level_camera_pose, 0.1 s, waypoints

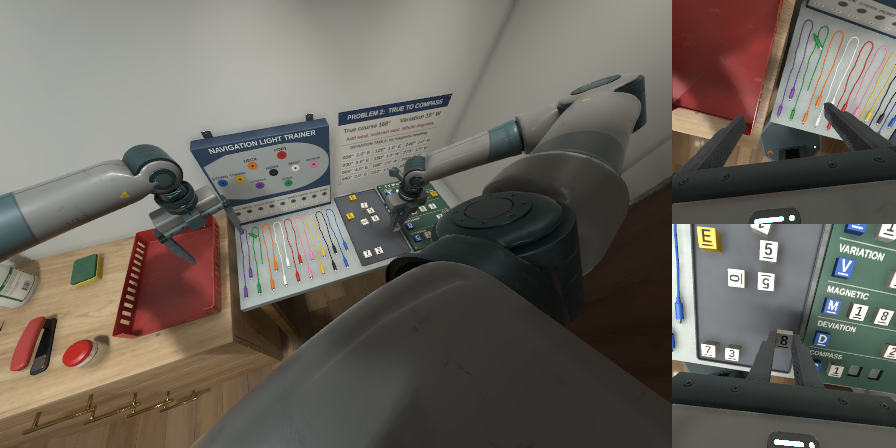R 227 687 486, 0 100 0, 94 0 34, 25. L -326 528 312, 0 100 0, 74 0 67, 128. Base. Camera 751, 0 81 58, 100 0 0
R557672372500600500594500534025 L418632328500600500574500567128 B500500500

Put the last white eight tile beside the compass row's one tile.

R587672371500600500594500535000
